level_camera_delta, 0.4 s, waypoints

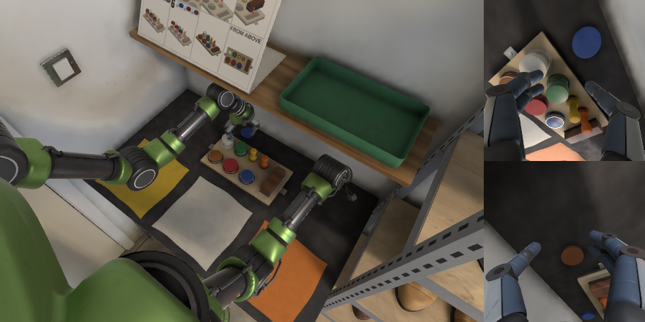R 311 920 437, 0 100 0, -85 0 -53, 73, tips 0 -46 145, 12 45 146, -12 44 146. L 11 908 682, 0 100 0, 98 0 22, 63, tips 0 41 145, 12 -40 147, -12 -39 146. Base. Camera 991, 1 85 52, 100 -1 0

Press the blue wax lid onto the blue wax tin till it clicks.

R500500500500500500501t500500500i500500500m500500500 L521517558502499499500t500500501i500500500m500500500 B500500500
